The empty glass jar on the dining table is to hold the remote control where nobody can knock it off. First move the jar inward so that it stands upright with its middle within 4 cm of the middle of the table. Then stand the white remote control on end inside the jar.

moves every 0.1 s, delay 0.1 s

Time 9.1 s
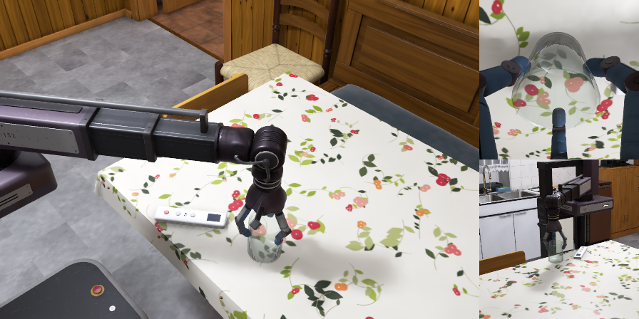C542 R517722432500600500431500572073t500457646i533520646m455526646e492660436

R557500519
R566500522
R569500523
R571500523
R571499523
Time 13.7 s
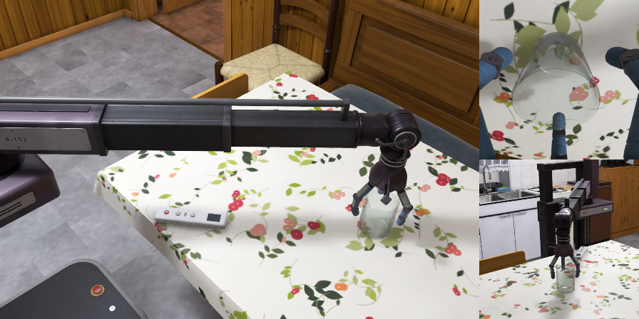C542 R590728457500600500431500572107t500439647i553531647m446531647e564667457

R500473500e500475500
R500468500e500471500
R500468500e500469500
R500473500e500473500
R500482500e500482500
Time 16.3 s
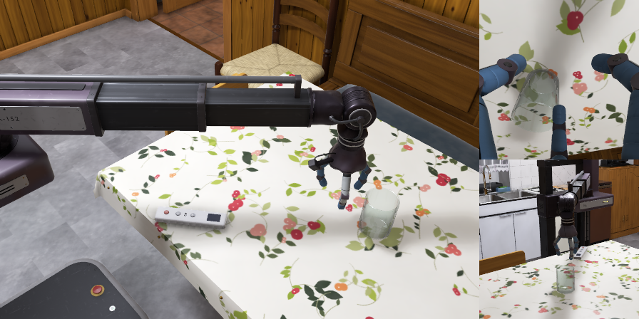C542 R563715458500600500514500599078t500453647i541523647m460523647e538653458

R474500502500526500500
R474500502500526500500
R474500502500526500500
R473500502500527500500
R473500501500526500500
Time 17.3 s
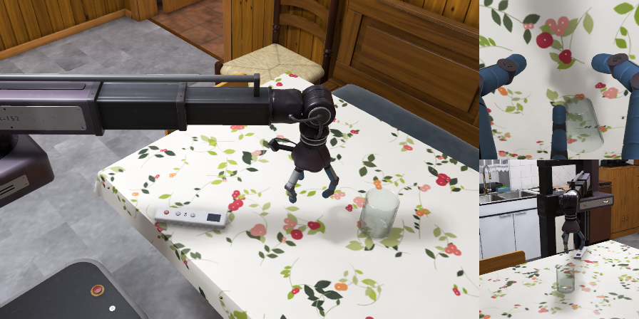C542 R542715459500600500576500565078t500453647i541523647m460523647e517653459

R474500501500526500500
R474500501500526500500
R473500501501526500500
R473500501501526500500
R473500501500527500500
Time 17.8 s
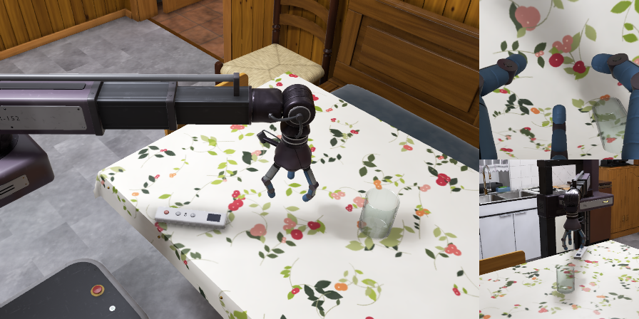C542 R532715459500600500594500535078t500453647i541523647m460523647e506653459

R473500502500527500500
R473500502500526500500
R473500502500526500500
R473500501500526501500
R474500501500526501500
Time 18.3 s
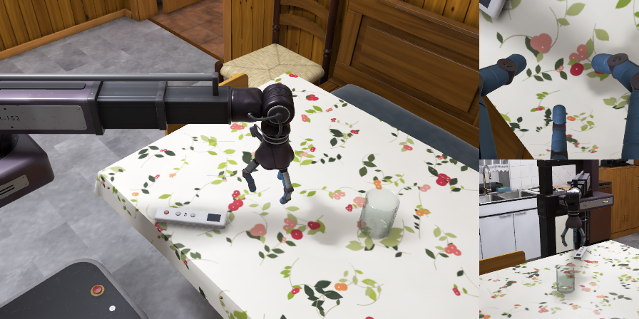C542 R522715460501600500600499503078t500453647i541523647m460523647e496653459

R474500501500526500500
R474500502500526500500
R473500502500526500500
R473500502500526500500
R473500501500526500500
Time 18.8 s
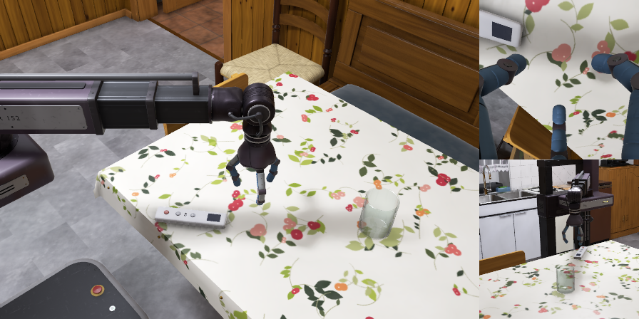C542 R511715460500600500594500465078t500453647i541523647m460523647e485653460

R473500501500526500500
R473500501500526500500
R474500502500526500500
R474500502500526500500
R474500502500526500500
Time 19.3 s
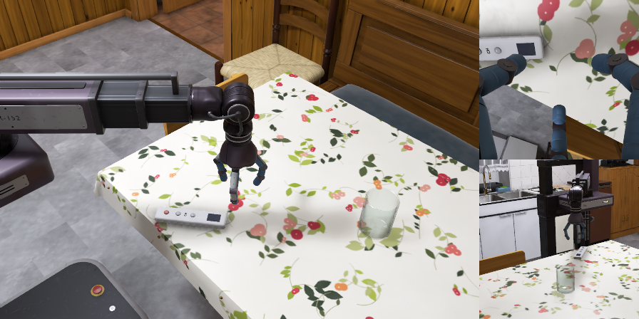C542 R500715461500600500576500434078t500453647i541523647m460523647e475653460

R474500501500526500500
R475500501500524500500
R478500501500521500500
R483500501500517500500
R487500501500513500500
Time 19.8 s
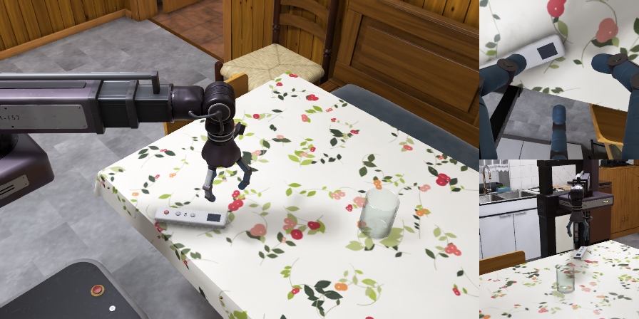C542 R491715461500600500552500414078t500453647i541523647m460523647e465653460

hold
hold
hold
hold
hold
R500502500
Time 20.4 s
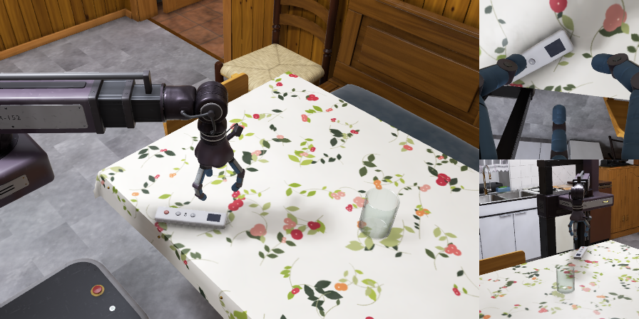C542 R487715461500600500539500408078t500453647i541523647m460523647e462653460

R500507500e500508499
R500516500e500516499
R500526500e500523499
R500534500e500529500
R500537500e500531500
R500537500e500531500
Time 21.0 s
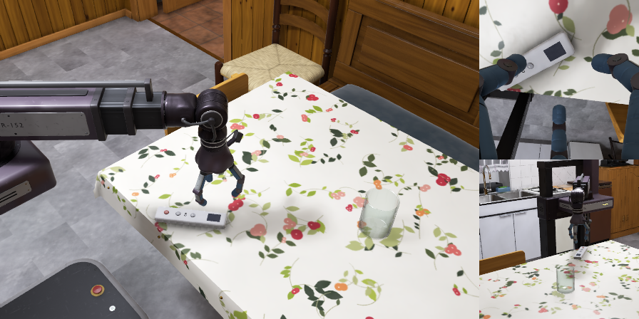C542 R487721461500600500539500408078t500453647i541523647m460523647e462659460

R500538500e500531500
R500538500e500531500
R500537500e500531500
R500533500e500531500
R500525500e500525500
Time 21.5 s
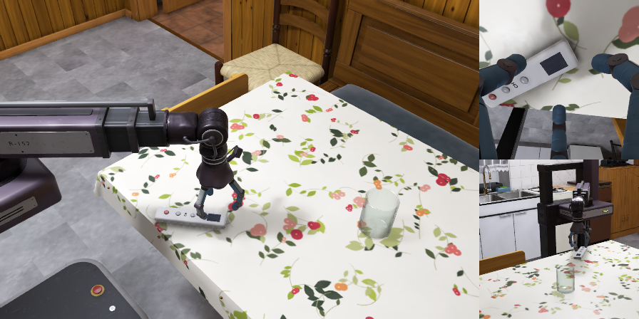C542 R487733461500600500539500408078t500453647i541523647m460523647e462672460

hold
hold
hold
hold
R500501500
R500505500e500505500
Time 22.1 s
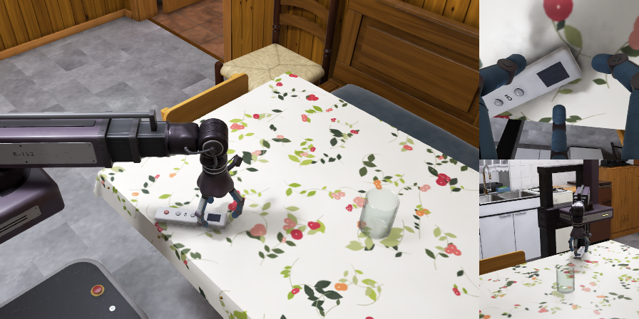C542 R487740461500600500539500408078t500453647i541523647m460523647e462678460

R500512500e500512500
R500520500e500520500
R500523500e500523500
R500520500e500520500
hold
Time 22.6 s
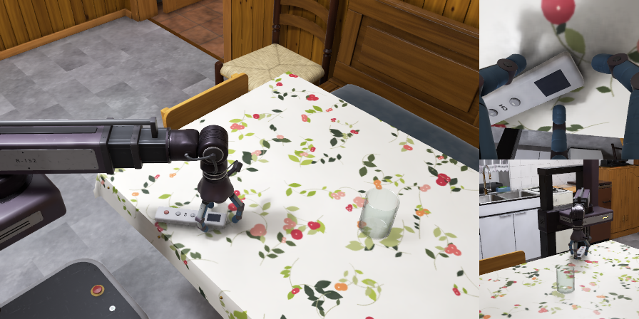C542 R487744461500600500539500408078t500453647i541523647m460523647e462683460

hold
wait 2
Rt500504500i496498500m504498500
Rt500510500i491495500m509495500
Rt500512500i489494500m510494500
Rt500512500i489494500m510494500
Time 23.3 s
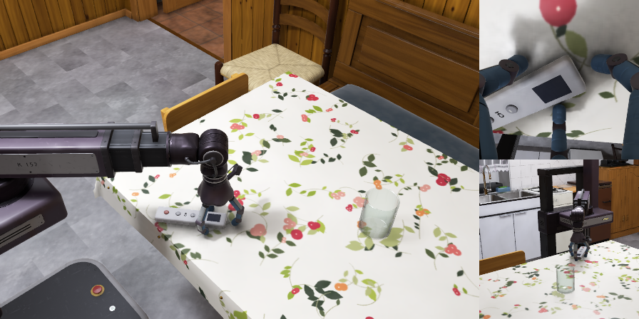C542 R487747461500600499539499408072t500457647i539522647m462522647e462686461

Rt500512500i489494500m510494500
Rt500504499i495498499m505497499
Rt500514495i483490493m519489493
Rt500525489i472484485m531481483
Rt500529486i468481480m536478478
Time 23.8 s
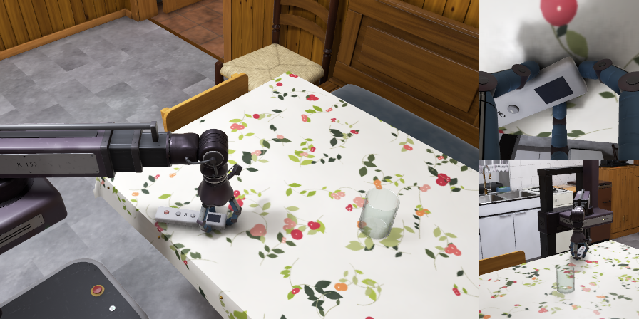C542 R487747461500600500539500408049t500468646i527516646m471518646e462686460

Ri469482482
Rm534478479
Ri470483482
Rm533477479
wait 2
R500499500
R500494500e500494500
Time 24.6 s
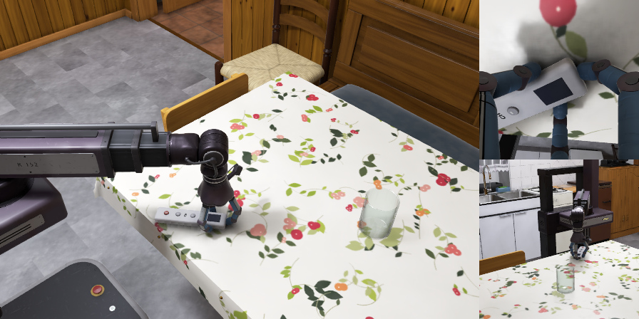C542 R487747461500600500539500408046t500470645i526514645m472518646e462686460

R500485500i469484482m533476479e500485500
R500475500e500477500
R500466500e500471500
R500462500i471483484m533476479e501469500
R500462500e501469500
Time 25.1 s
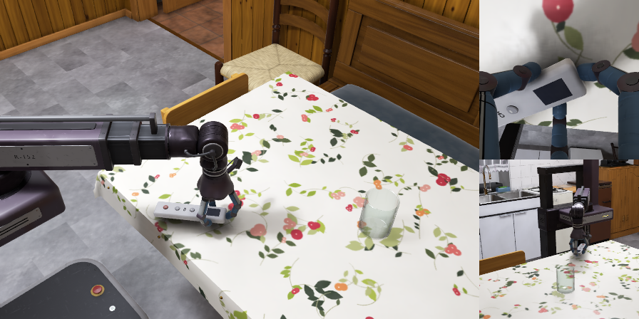C542 R487740461500600500539499408046t500470645i525515645m472517646e462680460

R500462500e501469500
R500463500e501469500
R500467500e501469500
R500475500e501475500
Ri471484484m533475479
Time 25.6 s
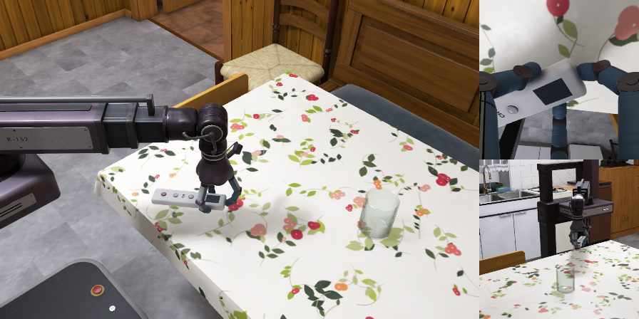C542 R487728461501600500539499408046t500470645i525515645m472517646e462668460

hold
hold
hold
R511500501499501497500
R523499502497502492500
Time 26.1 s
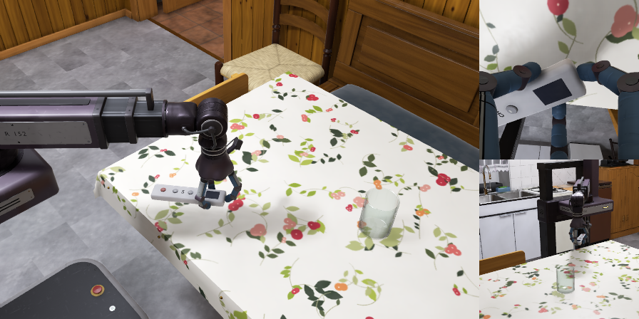C542 R487725461501600500539499408046t500469645i524515645m471517646e462664460

R540497503494503486500
R552495504492505482500
R559492504491505479500i472484485m534475478
R562488503491505478500
R563485503491505477500
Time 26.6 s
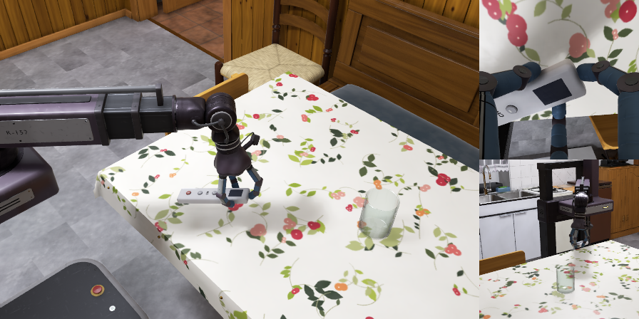C542 R504724462520597491533484407046t500469645i524515645m471516646e466664465

R563482502491505477500
R562478501491505477500
R561475500491505477500i473484486
R561472499491505477500
R560470499491505477500
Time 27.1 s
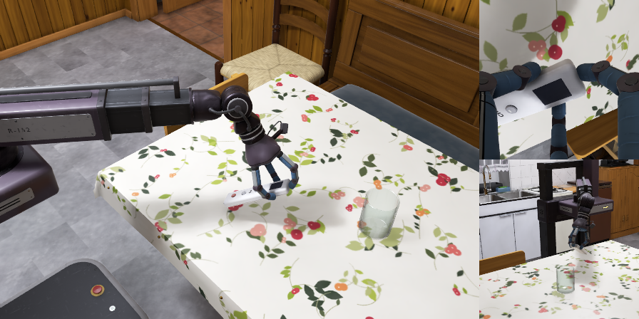C542 R530716462548585477518465408046t500469645i524515645m471516646e474664472

R559468499491505477500
R558465498491506477500
R557463497491506476500t499529486i474484486m534475477
R556460497491505476500
R555458497491505477500
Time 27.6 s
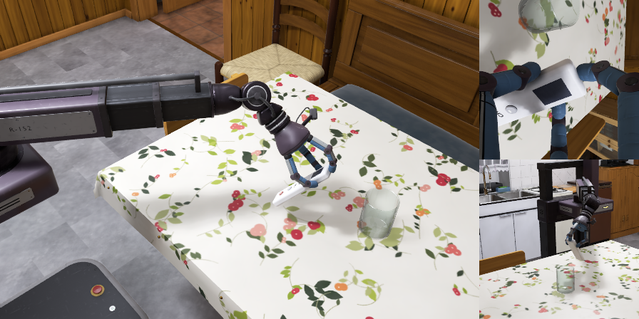C542 R553702461569563464498452412046t500469645i524515645m471516646e485664479

R553456496491505477500
R551455496491505477500
R549454496490505477500
R547453497490505477500i475484487
R544452498490505477500
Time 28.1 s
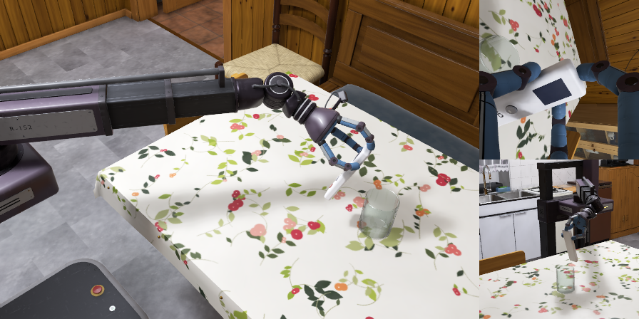C542 R574685460581535453476446419046t500469645i524515645m471516646e498663484

R539455498491505478500
R533460499492504480500
R525467499494504484500
R518475500495503488500
R510483500
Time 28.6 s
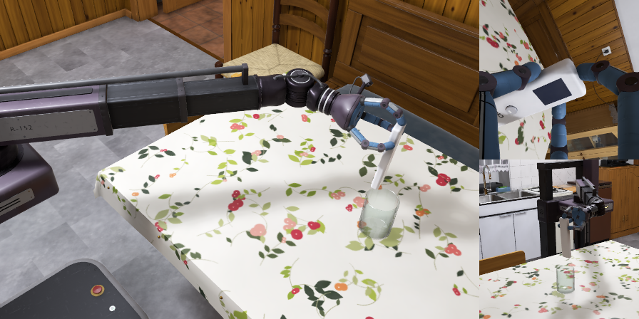C542 R588668459583507445457447427046t500469645i525515645m471516646e511664487

R505491500t499529486i476485487m534474476
R502496500499500498500
hold
Rt499528487i476485488m534474477
hold
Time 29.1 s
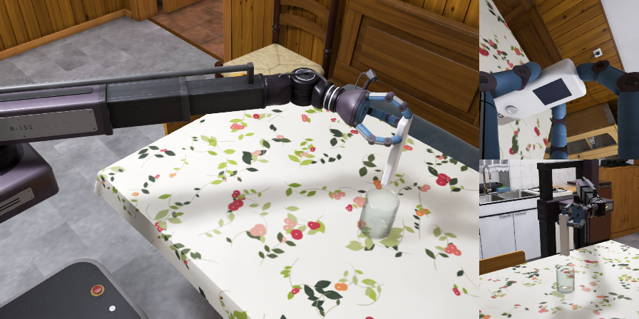C542 R590665459583502444454448429046t500469645i525515645m471516646e514664488

hold
R500504500t499529486i477485488m534474476e500504500
R500509500e500510500
R500517500e500517500
R499524500t499528487i477485489m534474477e500523500
R499531500e500528500
R500537500e500530500
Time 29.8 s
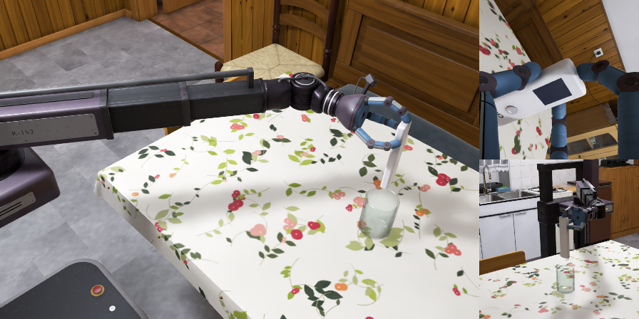C542 R590669459583502444454448429046t500469645i525515645m471516646e514668488

R500538500e500531500
R500536500e500531500
R500535500e500531500
R500533500e500531500
R500534500e500531500
